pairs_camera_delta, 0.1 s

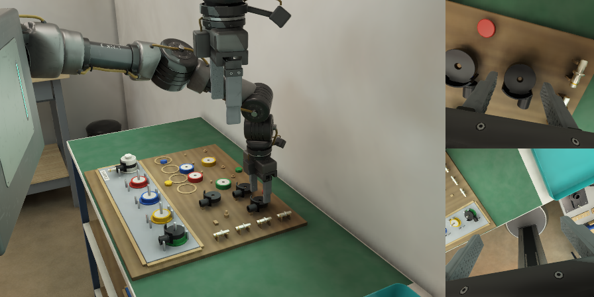R 3 -73 708, 1 91 42, 21 41 -89, 110. L 108 128 1288, 5 90 44, 45 37 -81, 62. Base. Camera 1539, -1 -91 -42

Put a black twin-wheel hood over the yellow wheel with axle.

R: position x=+0 y=+0 z=+0 | L: position x=+0 y=+17 z=+8 rotation rx=+0.1 ry=+0.1 rz=+0.1 | base forward=+0 left=+0 turn_left=+0.0
